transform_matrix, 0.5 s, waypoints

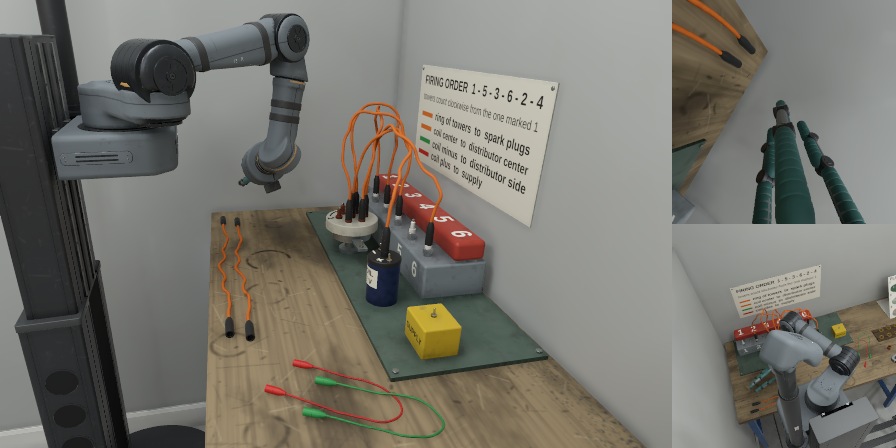R 334 268 161, -12 91 -40, -96 -1 27, 43. Base. Camera 174 -991 515, 29 88 -37, 95 -31 3
matrix: -0.244 -0.962 -0.122 0.334 -0.420 -0.008 0.907 0.268 -0.874 0.273 -0.402 0.161; gripper: 0.043
base: 0.000 0.000 0.000

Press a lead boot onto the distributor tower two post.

matrix: -0.533 -0.844 0.054 0.296 -0.463 0.344 0.817 0.231 -0.708 0.411 -0.574 0.054
